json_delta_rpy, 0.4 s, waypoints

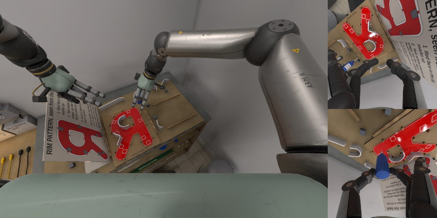R 542 135 210, -1 45 -89, -100 0 2, 28, tips 0 -23 144, 23 84 143, 0 23 146, -23 77 145. L 420 351 310, 2 -7 -100, 9 99 -7, 18, tips 0 19 145, 23 -102 129, 0 -17 146, -23 -98 133. Base. Head 0 55. Camera 127 2 672, 57 0 -82, 0 -100 0

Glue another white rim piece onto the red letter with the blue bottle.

{"right": {"position": {"x": -0.2, "y": -0.1, "z": 0.3}, "grip": 0.11, "thumb": {"thumb_x": 0.0, "thumb_y": 8.0, "thumb_z": -2.6}, "index": {"index_x": 0.0, "index_y": 4.8, "index_z": -3.8}, "middle": {"middle_x": 0.0, "middle_y": -13.3, "middle_z": -4.8}, "ring": {"ring_x": 0.0, "ring_y": 0.1, "ring_z": -0.1}}, "left": {"position": {"x": -37.5, "y": 106.1, "z": 28.9}, "rotation": {"roll": 1.4, "pitch": 1.7, "yaw": -26.6}, "grip": 0.15, "thumb": {"thumb_x": 0.0, "thumb_y": 0.1, "thumb_z": -0.1}, "index": {"index_x": 0.0, "index_y": 0.4, "index_z": 0.5}, "middle": {"middle_x": 0.0, "middle_y": -0.4, "middle_z": -0.1}, "ring": {"ring_x": 0.0, "ring_y": -4.3, "ring_z": -4.1}}}
